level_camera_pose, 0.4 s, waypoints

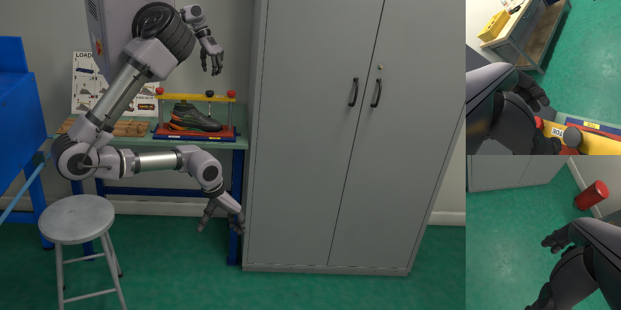R -11 809 944, -22 96 -20, 84 29 47, 96, tips 15 -12 123, 26 105 124, 5 106 125, -16 106 122, -40 102 103. L -72 608 1708, 0 100 0, -69 0 72, 45, tips 15 -17 125, 23 -77 125, 5 -77 125, -11 -40 66, -27 -38 59. Base. Camera 1691, 2 51 86, 100 -4 0
R497702486478596480584529547096t500500500i500500500m500500500r500500500l500500500 L482652677500600500431500572045t500500500i500500500m500500500r500500500l500500500 B500500500

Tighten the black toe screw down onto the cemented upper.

done
